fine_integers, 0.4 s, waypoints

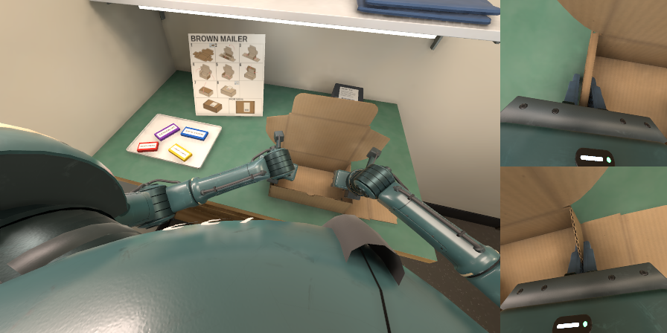R 530 -107 18, 52 7 -85, 14 -99 0, 2. L 484 114 24, 51 14 -85, 12 -99 -9, 16. Base. Head 24 53. Camera 93 30 568, 55 24 -80, 41 -91 0
52967,-10736,1839,-29816,-2046,-8499,239,48441,11397,2417,-29027,-1410,-8130,1606,0,0,0,4210,9322

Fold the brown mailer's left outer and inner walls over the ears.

52542,-10727,-250,-29905,-2211,-8259,2039,48565,12068,1673,-28505,-1514,-8278,1413,1,-4,-3,4208,9320
